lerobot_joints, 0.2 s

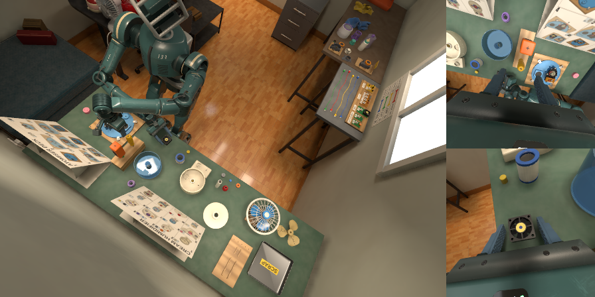R joints 56 3 -91 91 -130 40 8, 346 225 21, 8 74 -67, 99 -11 0, 66. L joints 110 21 -88 64 -77 106 46, 545 132 338, 0 0 -100, 1 -100 0, 60. Torso joints 382. Base. Camera 772 634 1273, -42 -6 -91, -51 84 18
{"right_j1.pos": 55.8, "right_j2.pos": 3.5, "right_j3.pos": -91.2, "right_j4.pos": 91.4, "right_j5.pos": -130.4, "right_j6.pos": 39.9, "right_j7.pos": 8.0, "right_grip.pos": 60, "left_j1.pos": 110.0, "left_j2.pos": 21.1, "left_j3.pos": -88.3, "left_j4.pos": 63.9, "left_j5.pos": -76.6, "left_j6.pos": 106.0, "left_j7.pos": 45.5, "left_grip.pos": 54, "t1.pos": 382.1, "forward.pos": 0.0, "left.pos": 0.0, "turn_left.pos": 0.0}

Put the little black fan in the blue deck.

{"right_j1.pos": 55.6, "right_j2.pos": 3.5, "right_j3.pos": -91.3, "right_j4.pos": 91.1, "right_j5.pos": -130.6, "right_j6.pos": 39.6, "right_j7.pos": 7.9, "right_grip.pos": 60, "left_j1.pos": 110.0, "left_j2.pos": 21.1, "left_j3.pos": -88.3, "left_j4.pos": 63.9, "left_j5.pos": -76.6, "left_j6.pos": 106.0, "left_j7.pos": 45.5, "left_grip.pos": 54, "t1.pos": 382.1, "forward.pos": 0.1, "left.pos": 0.1, "turn_left.pos": 0.0}
